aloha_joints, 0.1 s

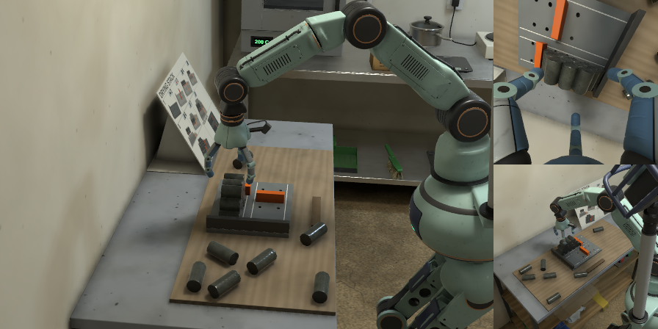R joints -12 37 76 -11 62 -60, 563 92 168, -2 -14 -99, 21 97 -14, 107, tips 0 -62 146, 52 31 146, -53 31 147. Torso joints 279. Base. Camera 374 1714 993, 9 -89 -44, -99 -10 2
[-0.218, 0.652, 1.331, -0.185, 1.085, -1.055, 0.75, 0.000, -0.062, 0.146, 0.052, 0.031, 0.146, -0.053, 0.031, 0.147, 0.279, 0.000, 0.000, 0.000]

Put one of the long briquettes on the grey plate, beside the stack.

[-0.312, 0.705, 1.250, -0.158, 1.134, -0.814, 0.76, 0.000, -0.061, 0.146, 0.053, 0.031, 0.146, -0.054, 0.031, 0.147, 0.278, 0.000, 0.000, 0.000]
